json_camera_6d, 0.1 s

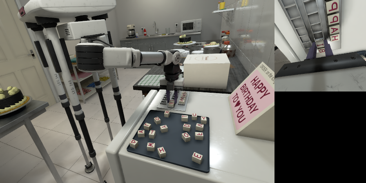R 181 46 751, 11 90 42, 91 8 -41, 25. Base. Camera 409, -12 -90 -42
{"arm": {"position": [0.181, 0.046, 0.751], "rotation": [0.399, -0.428, 0.811, 0.910, 0.076, -0.407], "gripper": 0.025}, "base": [0.000, 0.000, 0.000]}

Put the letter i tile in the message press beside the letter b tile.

{"arm": {"position": [0.181, 0.047, 0.752], "rotation": [0.399, -0.429, 0.810, 0.910, 0.076, -0.408], "gripper": 0.040}, "base": [0.000, 0.000, 0.000]}
